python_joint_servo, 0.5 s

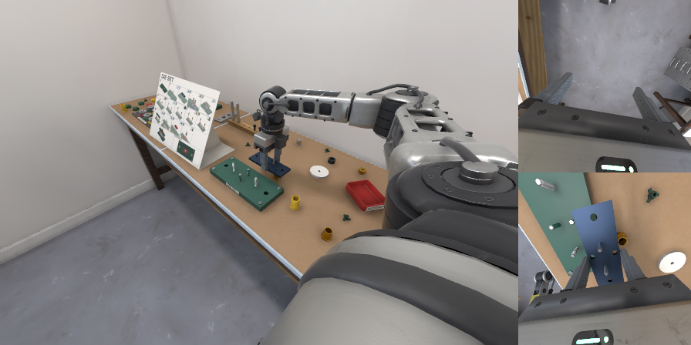R joints 73 74 -79 87 -94 85 13, 431 -459 874, 0 0 -100, 1 -100 0, 54. L joints 134 35 -113 86 124 -97 46, 450 187 1144, 0 0 -100, 0 100 0, 110. Torso joints 384. Base. Head -46 40. Camera 100 -61 1266, 53 -55 -64, -72 -70 0
right.servo_j([1.276, 1.292, -1.379, 1.522, -1.649, 1.478, 0.220])
right.gripper.move(0.054)
left.servo_j([2.333, 0.618, -1.975, 1.507, 2.165, -1.690, 0.800])
left.gripper.move(0.110)
torso.move(0.384)
base.move(0.000, 0.000, 0.000)
head.move(-0.800, 0.700)

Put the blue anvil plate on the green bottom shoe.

right.servo_j([1.305, 1.025, -1.367, 1.347, -1.697, 1.513, 0.314])
right.gripper.move(0.044)
left.servo_j([2.334, 0.620, -1.974, 1.509, 2.166, -1.690, 0.801])
head.move(-0.799, 0.700)
